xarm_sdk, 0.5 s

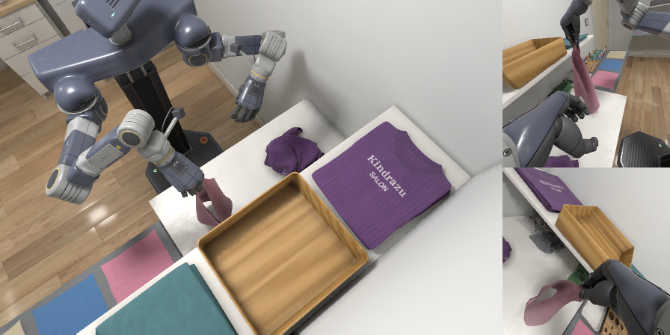R 526 -62 473, 0 0 -100, 95 30 0, 0, tips 16 44 125, 22 56 127, 4 49 127, -12 47 122, -28 49 109. L 356 193 399, -30 -30 -91, -71 71 0, 45, tips 15 -17 124, 21 -76 125, 4 -77 125, -13 -77 122, -28 -79 109. Base. Camera 848 -98 1286, -30 22 -93, 59 81 0
right.set_servo_cartesian([526.4, -62.1, 473.0, 179.8, 0.1, 107.7])
right.set_gripper_position(0)
right.move_thumb(16.1, 44.3, 125.2)
right.move_index(22.2, 55.7, 127.2)
right.move_middle(3.9, 49.4, 126.6)
right.move_ring(-12.3, 46.8, 121.8)
right.move_little(-28.1, 49.3, 109.4)
left.set_servo_cartesian([355.6, 192.5, 399.5, 179.8, -25.0, -134.7])
left.set_gripper_position(397)
left.move_thumb(14.6, -16.9, 124.3)
left.move_index(21.1, -76.4, 125.1)
left.move_middle(4.3, -77.1, 125.3)
left.move_ring(-12.7, -77.0, 121.6)
left.move_little(-27.8, -79.2, 109.4)
base.move(0.0, 0.0, 0.0)

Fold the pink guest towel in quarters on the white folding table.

right.set_servo_cartesian([528.4, -67.8, 472.8, 178.9, 0.2, 104.4])
right.set_gripper_position(4)
right.move_thumb(21.6, 91.9, 95.8)
right.move_index(18.1, 23.4, 110.8)
right.move_middle(5.2, 34.2, 117.9)
right.move_little(-28.0, 49.2, 109.4)
left.set_servo_cartesian([367.4, 176.9, 389.0, 183.3, -28.2, -128.5])
left.set_gripper_position(399)
left.move_thumb(14.7, -16.8, 124.3)
left.move_index(21.1, -76.8, 125.0)
left.move_middle(4.4, -77.2, 125.3)
left.move_ring(-12.7, -77.1, 121.6)
left.move_little(-27.8, -79.4, 109.4)
